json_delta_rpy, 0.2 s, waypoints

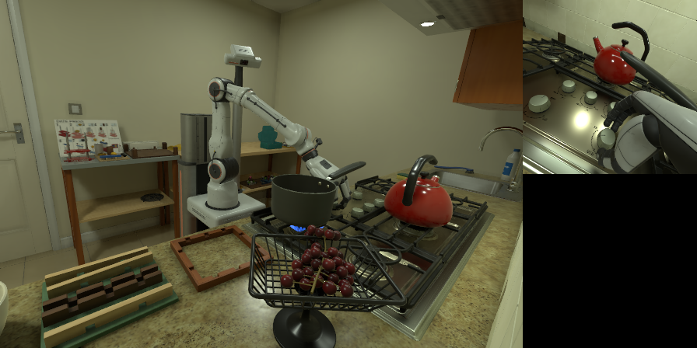R 535 206 955, 0 26 -97, 100 2 0, 46, tips 22 33 176, 34 101 178, 9 100 177, -14 57 94, -30 55 84. Base. Camera 1023 -616 1296, -72 64 -26, 65 75 6

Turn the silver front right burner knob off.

{"arm": {"position": {"x": -0.1, "y": -0.1, "z": 0.2}, "rotation": {"roll": 0.0, "pitch": 0.0, "yaw": -0.1}, "grip": 0.22, "thumb": {"thumb_x": -0.1, "thumb_y": 8.4, "thumb_z": 0.0}, "index": {"index_x": -0.5, "index_y": -6.3, "index_z": 0.0}, "middle": {"middle_x": 0.0, "middle_y": -6.1, "middle_z": 0.0}, "ring": {"ring_x": -0.1, "ring_y": 0.1, "ring_z": -0.2}, "little": {"little_x": 0.4, "little_y": 0.0, "little_z": -0.1}}, "base": {"forward": -0.2, "left": 0.0, "turn_left": 0.0}}
